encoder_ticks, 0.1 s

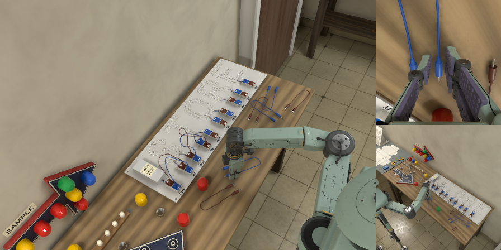R joints 84 106 -89 112 -74 84 157, 632 -202 820, 1 1 -100, -77 64 0, 21. Torso joints 567. Base. Camera 296 473 2102, 40 -49 -78, -83 -54 -8
3009,3258,1039,3325,1207,3006,3835,21,567,0,0,2048

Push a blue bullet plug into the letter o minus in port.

3008,3257,1039,3324,1207,3006,3834,10,567,0,0,2048
